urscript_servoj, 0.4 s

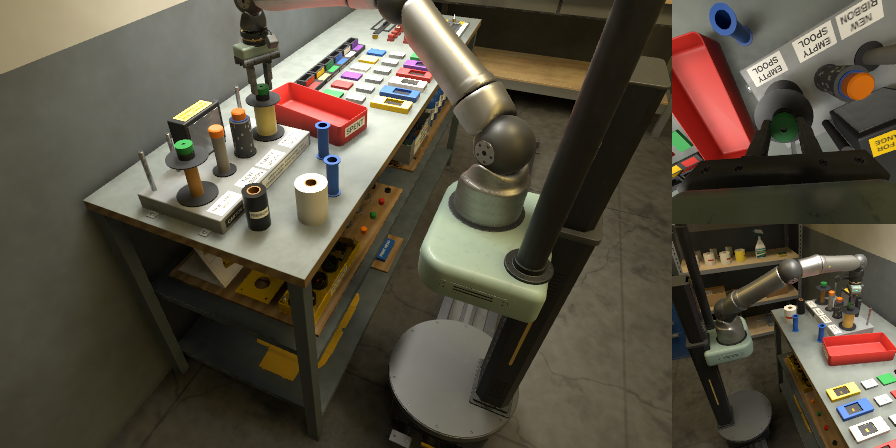R joints 33 54 52 60 -40 82 -147, 685 -111 1045, 0 0 -100, 38 92 0, 36. Torso joints 536. Base. Camera 21 812 1546, 32 -67 -67, -91 -42 -1
servoj([0.5792, 0.9445, 0.9042, 1.0445, -0.6962, 1.4295, -2.5711])
rq_move(172)
set_torso([0.536])
set_base([0.000, 0.000, 0.0000])

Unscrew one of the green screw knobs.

servoj([0.5791, 0.9444, 0.9039, 1.0447, -0.6963, 1.4293, -2.5721])
rq_move(142)
set_base([0.000, 0.000, 0.0001])
